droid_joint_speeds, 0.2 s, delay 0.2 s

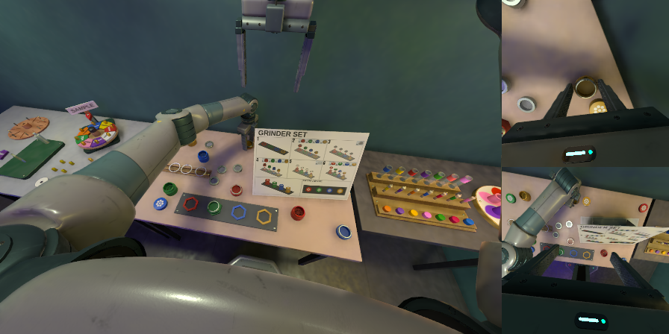R joints 114 10 -90 87 -66 96 -102, 564 39 1279, 0 0 -100, 0 -100 0, 128. L joints 69 13 -84 48 -106 77 -73, 756 138 821, 0 0 -100, 94 -34 0, 63. Torso joints 803. Base. Head 10 55. Camera 129 13 1517, 56 10 -82, 17 -98 0

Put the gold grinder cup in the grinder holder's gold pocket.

[0.00, 0.00, 0.00, 0.00, 0.00, 0.00, 0.00, 0.00, 0.05, 0.06, 0.01, 0.15, 0.01, 0.08, 0.08, 0.62, 0.000, 0.000, 0.000, 0.00, 0.00, 0.00]
